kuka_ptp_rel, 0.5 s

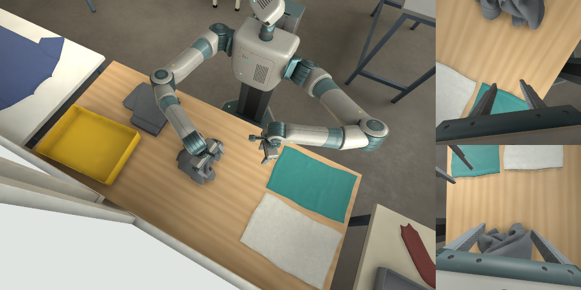R joints 98 11 -88 72 110 -86 -19, 655 54 967, -12 25 -96, 97 -15 -16, 128. L joints 116 50 -106 123 105 -84 14, 497 242 957, 0 0 -100, -82 -57 0, 64. Torso joints 606. Base. Camera 939 215 1986, -34 -17 -92, -48 88 1

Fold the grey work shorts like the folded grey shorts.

R: PTP_REL {A1 4.74, A2 -5.08, A3 -6.39, A4 -3.77, A5 -1.73, A6 -2.54, A7 -5.86}
L: PTP_REL {A1 -0.06, A2 -0.06, A3 -0.03, A4 0.00, A5 -0.06, A6 0.04, A7 0.05}
